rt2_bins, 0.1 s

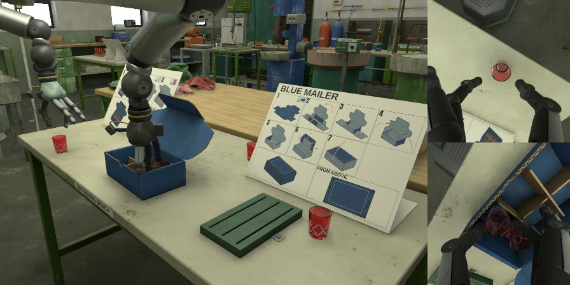R 428 -81 841, 3 2 -100, 71 70 4, 44, tips 0 -31 145, 23 78 145, 0 31 146, -23 78 145. L 374 392 889, 1 -10 -100, -41 91 -9, 60, tips 0 40 145, 23 -103 129, 0 -38 146, -23 -103 129. Base. Camera -22 -822 1220, 65 68 -33, 72 -69 -1

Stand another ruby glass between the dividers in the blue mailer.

0 128 128 128 128 128 128 155 128 126 128 128 128 128 128 130 128 128 128 128 128 128 128 128 128 128 133 128 128 128 128 128 128 128 128 128 128 128 128 128 128 128
